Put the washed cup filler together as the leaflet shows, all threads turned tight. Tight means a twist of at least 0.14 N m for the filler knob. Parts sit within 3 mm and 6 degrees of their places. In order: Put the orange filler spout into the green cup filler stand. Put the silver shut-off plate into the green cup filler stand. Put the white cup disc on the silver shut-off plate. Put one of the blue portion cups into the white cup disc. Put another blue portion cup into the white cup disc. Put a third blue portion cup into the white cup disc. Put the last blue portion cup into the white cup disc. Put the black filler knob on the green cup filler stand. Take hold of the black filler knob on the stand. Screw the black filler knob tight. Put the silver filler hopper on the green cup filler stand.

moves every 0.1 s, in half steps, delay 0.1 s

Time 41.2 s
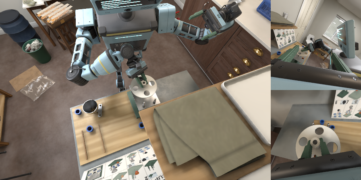C562 R511668351544574450425500434025e417654358 L572608396412507453454468583110e622672458

R502504499498496501500
R502504499500496500500
R500504500
R500506500500498500500
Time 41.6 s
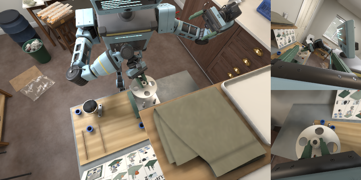C562 R512669351545574450426499432025e417654358 L572608396412507453454468583110e622672458

R501508502
R500508500
R500508500
R500508500
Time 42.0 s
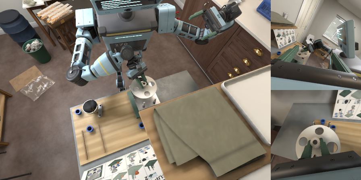C562 R512670351545575451427499432025e417655358 L572608396412507453454468583110e622672458

R500510500
R500510500
R500510500
R500512500
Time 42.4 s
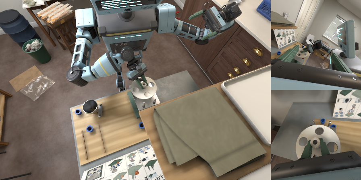C562 R512672351545574451427499432025e416656358 L572608396412507453454468583110e622672458

R500512500
R500512500
R500510500
R500510500
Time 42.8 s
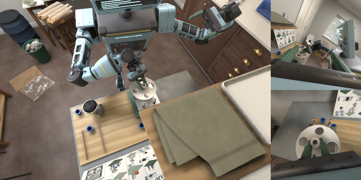C562 R512675351545575451427499432025e416658359 L572608396412507453454468583110e622672458

R500510500
R500510500
R500510500
R498512501
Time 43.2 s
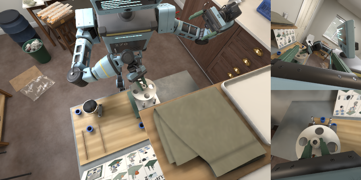C562 R512677351545574451427499432025e415659359 L572608396412507453454468583110e622672458

R498512501
R500510500
R500510500
R500512500
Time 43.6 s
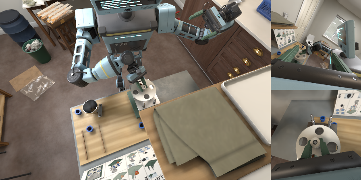C562 R512680351545574451427499432025e415661359 L572608396412507453454468583110e622672458

R500512500
R500510500
R500508500
R500506500
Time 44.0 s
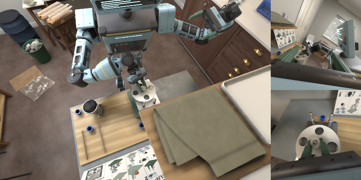C562 R512682351545574451427499432025e415663360 L572608396412507453454468583110e622672458

R500506500
hold
hold
R500500500500500500500
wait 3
R500500500500500500521
hold
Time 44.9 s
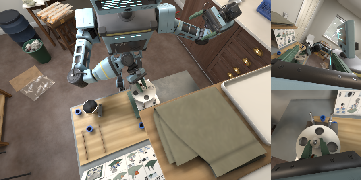C562 R512682351545574450427499432025e414663360 L572608396412507453454468583110e622672458

hold
hold
R498496501
R494486505
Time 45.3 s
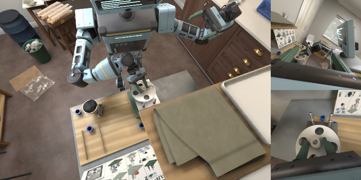C562 R512682351545574450427499432046e414663360 L572608396412507453454468583110e622672458

R488472507
R477460504500498500500
R464456494500496500500
R446460480500494500500
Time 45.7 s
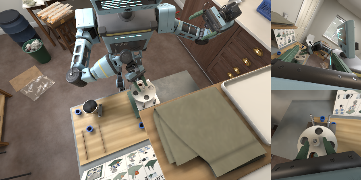C562 R509677352546574451427499432046e413660359 L572608396412507453454468583110e622672458

R432474466500492500500
R420488455499490498500
R414502447499488498516
R413510445499488498500e394504542
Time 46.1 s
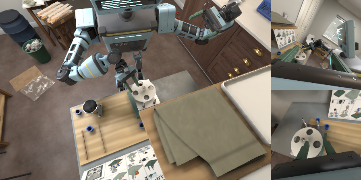C562 R495671345549574453431499427046e397658362 L572608396412507453454468583110e622672458

R413516445499488498500
R413520445499486498500
R415526446499486498500
R415528446499486498500
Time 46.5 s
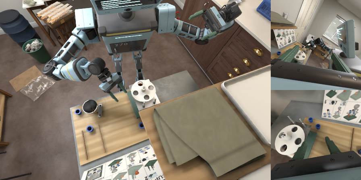C562 R476674334554573458439500421062e375660372 L572608396412507453454468583110e622672458

R417530447499486498500
R417532447499486498500
R418536449499486498500
R418536449499486498500
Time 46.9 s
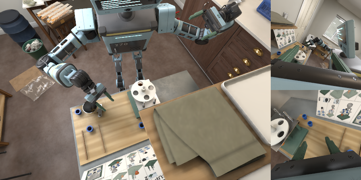C562 R458680322559572463447500415062e362661383 L572608396412507453454468583110e622672458

R418538449499486498500
R419542450499486498500
R421544449499488498500e494504508
R425548451500488500500
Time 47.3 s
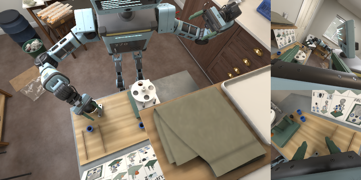C562 R440689311564570469456500410062e358663388 L572608396412507453454468583110e622672458

R430550454498490501500
R443552459497492500500
R457552468499494498500
R475550482500496500500
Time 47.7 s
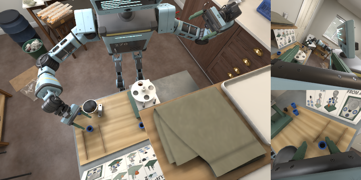C562 R426699301567570473463500407062e359665387 L572608396412507453454468583110e622672458

R488544492
R496532495498498501500
R499518498
R500508500
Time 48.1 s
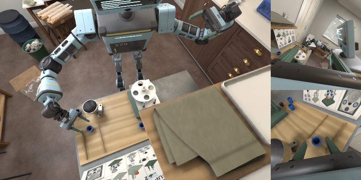C562 R422709299567570475465500406062e362669386 L572608396412507453454468583110e622672458

R500502500
hold
hold
R509508498500500500489
R517516496502500499500
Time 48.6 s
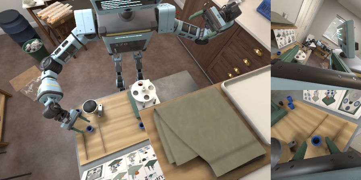C562 R422710299567570475465500406062e362669386 L572608396412507453454468583110e622672458

R519522495
R516520494
R510518497
R506512498
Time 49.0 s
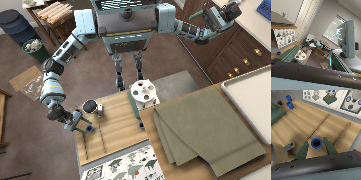C562 R426714298568569475465501406051e364671385 L572608396412507453454468583110e622672458

R503506500
hold
hold
R500500500500500500484
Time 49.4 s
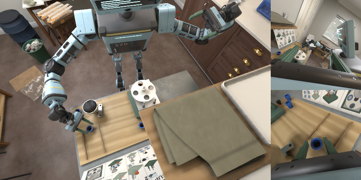C562 R426715297568569475465500406051e365672384 L572608396412507453454468583110e622672458

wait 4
R500500500500500500495
hold
hold
R500486500
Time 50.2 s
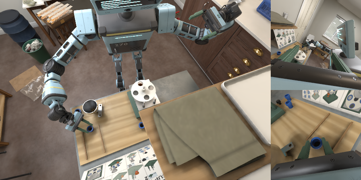C562 R426715297568569475465500406039e365672384 L572608396412507453454468583110e622672458

R501468502
R505446503
R512432508500502500500
R527420517500508500500
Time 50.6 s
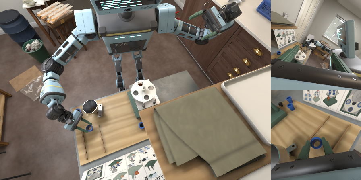C562 R427709298568569475465500406039e364670384 L572608396412507453454468583110e622672458

R545414525500512500500
R562420534500516500500
R575430539500518500500
R581442541502520499500
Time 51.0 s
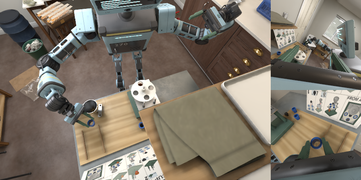C562 R436692303565570469457500409039e361664385 L572608396412507453454468583110e622672458

R587448542502520499500
R591456541502522499500
R593462542500524500500
R594468544500524500500e548490457
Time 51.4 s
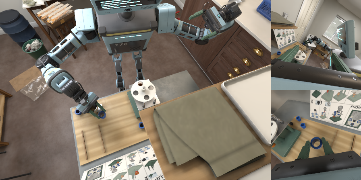C562 R454680312560570460444500417039e363660382 L572608396412507453454468583110e622672458

R596470543500524500500e561490452
R597474541502524499500e576494447
R597478541502524499500
R597482544500524500500
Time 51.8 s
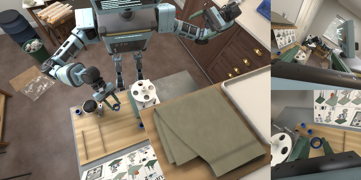C562 R475673321552570450431500428039e376659371 L572608396412507453454468583110e622672458

R597484544500524500500
R598488543500522500500
R594492541500520500500
R586496538500516500500
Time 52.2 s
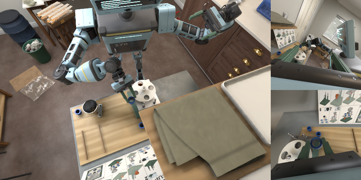C562 R496670330542570442419500441039e399658361 L572608396412507453454468583110e623672458

R574502532500512500500e588488489
R559506527499508498500
R544510521499506498500
R526516512502504499500
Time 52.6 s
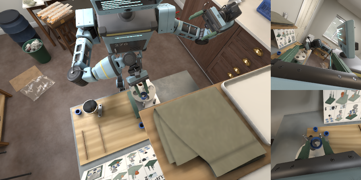C562 R512670337537569438414500449039e419656358 L572608396412507453454468583110e623672458

R512518505
R504514502
R500510500
hold
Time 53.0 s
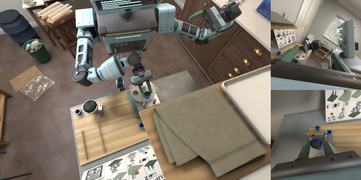C562 R516673339536569438413501451039e423657358 L572608396412507453454468583110e623672458

R500504500
R500504500
hold
hold
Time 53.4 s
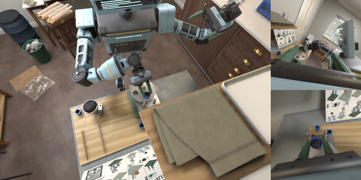C562 R516674339536569438413501451039e423658359 L572608396412507453454468583110e623672458

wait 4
R498502501
R500506503498500501500
R500508503
R501506502
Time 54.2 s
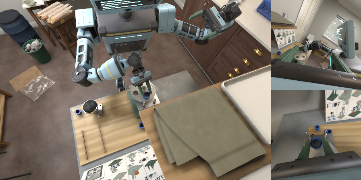C562 R516675339536569437413500451039e423658359 L572608396412507453454468583110e623672458

R500506500
R500508500
R500510500
R500510500
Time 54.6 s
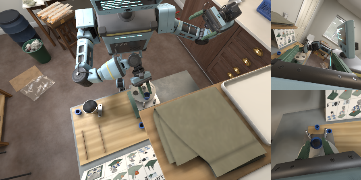C562 R516677339535569437413500451039e423659359 L572608396412507453454468583110e623672458

R500510500
R500512500
R501512502
R500512503499500498500
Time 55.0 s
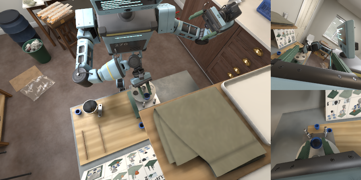C562 R516679339535569437413500451039e422661359 L572608396412507453454468583110e623672458

R498510501
R499508498
hold
hold
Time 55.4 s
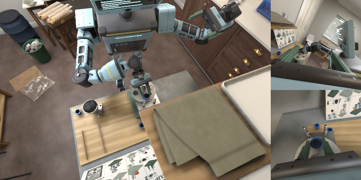C562 R516681339536569437413500451039e422662359 L572608396412507453454468583110e623672458

hold
R500500500500500500511
hold
hold
hold
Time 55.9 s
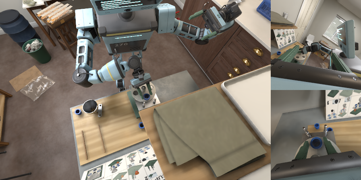C562 R516681339536569437413500451050e422662359 L572608396412507453454468583110e623672458

R497492503
R494480508500498500500
R483470504500494500500
R471468496500490500500
R455474478501484502500
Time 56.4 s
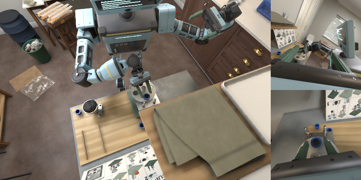C562 R514677340537569437414500449050e420660359 L572608396412507453454468583110e623672458

R441482458501476502500
R436492439501470502500
R438504426501464502500
R450514419500460500512e421500521
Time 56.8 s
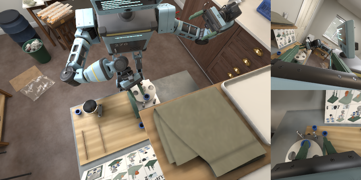C562 R502673332546569445424499435050e403659360 L572608396412507453454468583110e623672458

R468522418500460500500
R489534421501462502500
R510548431501464502500
R529562444500464500500
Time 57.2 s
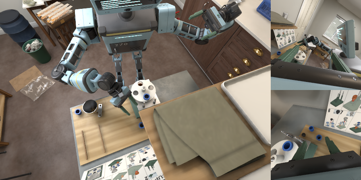C562 R495678315559570461445500416062e393660364 L572608396412507453454468583110e622672458

R542576457500462500500
R544582471498464501500
R537582485498470501500
R523574496498478501500
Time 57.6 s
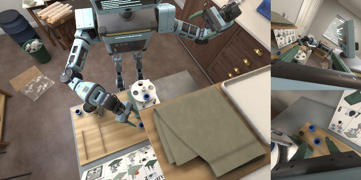C562 R503693305568571479469501405062e404666362 L572608396412507453454468583110e622672458

R511562501498484501500
R503546500498490501500
R501532502
R500518500
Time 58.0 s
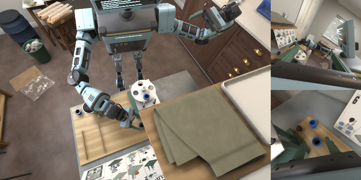C562 R506707304569571487482500402062e410672363 L572608396412507453454468583110e622672458

hold
hold
hold
R507512499
R517524499502500499500
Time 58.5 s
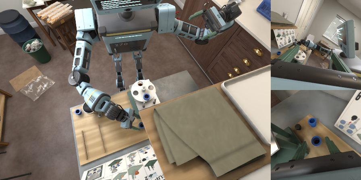C562 R506709304569571487482500402062e410673363 L572608396412507453454468583110e622672458

R520530499
R516528497
R509522498
R506514501
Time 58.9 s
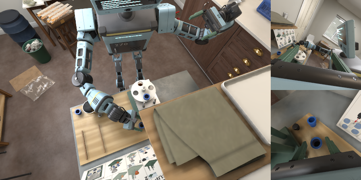C562 R510715304570571488482501402062e414675364 L572608396412507453454468583110e622672458

R503506500
hold
hold
R500500500500500500473
hold
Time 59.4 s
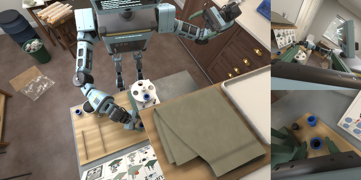C562 R510717304570571488482500402062e416676364 L572608396412507453454468583110e622672458

hold
hold
hold
hold
R499486498500500500494
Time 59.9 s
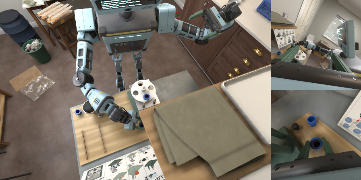C562 R510717304570571488482500402040e416676364 L572608396412507453454468583110e622672458

R494470499
R477452501500504500500
R460442502500506500500
R441430505500508500500
